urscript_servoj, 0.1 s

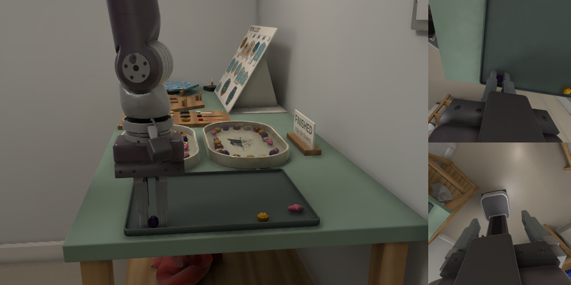R joints -17 14 15 128 0 23 17, 334 -106 234, 0 0 -100, 0 -100 0, 94. L joints 17 33 62 77 0 9 106, 367 280 18, 0 0 -100, 84 54 0, 16. Torso joints 814. Base. Camera 708 -193 304, -43 86 -28, 89 45 -1
servoj([-0.2927, 0.2490, 0.2534, 2.2348, -0.0002, 0.4052, 0.2928]) # right
rq_move(0) # right
servoj([0.2890, 0.5696, 1.0764, 1.3397, 0.0061, 0.1500, 1.8521]) # left
rq_move(212) # left
set_torso([0.814])
set_base([0.000, 0.000, 0.0000])

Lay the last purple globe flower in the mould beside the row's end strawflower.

servoj([0.2883, 0.5551, 1.0756, 1.3504, 0.0055, 0.1545, 1.8533]) # left
rq_move(216) # left
